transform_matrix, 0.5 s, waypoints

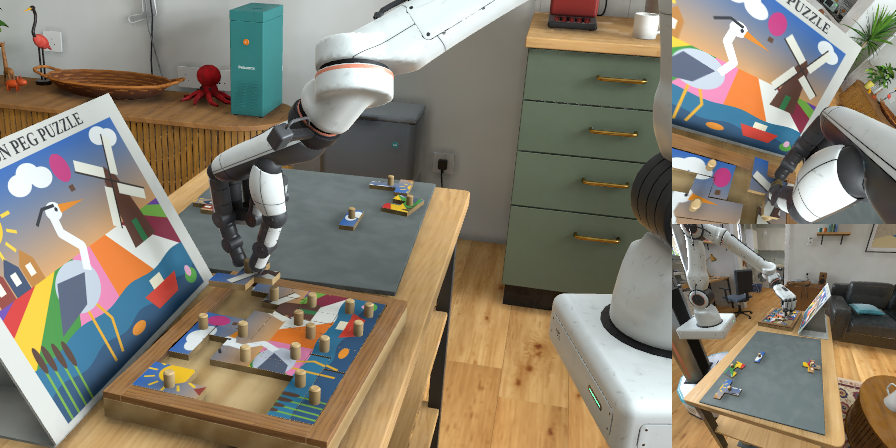R 614 -30 856, 2 -1 -100, 79 -61 2, 0, tips 22 52 176, 23 81 179, 9 63 96, -14 58 85, -30 57 77. Base. Camera 555 983 1301, -5 -93 -37, -100 4 3
matrix: 0.607 0.794 0.015 0.614 0.794 -0.607 -0.012 -0.030 0.000 0.019 -1.000 0.856; gripper: 0.000; thumb: 0.022 0.052 0.176; index: 0.023 0.081 0.179; middle: 0.009 0.063 0.096; ring: -0.014 0.058 0.085; little: -0.030 0.057 0.077
base: 0.000 0.000 0.000

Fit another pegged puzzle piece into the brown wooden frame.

matrix: 0.609 0.793 0.003 0.615 0.793 -0.609 -0.004 -0.010 -0.001 0.005 -1.000 0.833; thumb: 0.022 0.056 0.175; index: 0.023 0.077 0.177; middle: 0.009 0.062 0.096
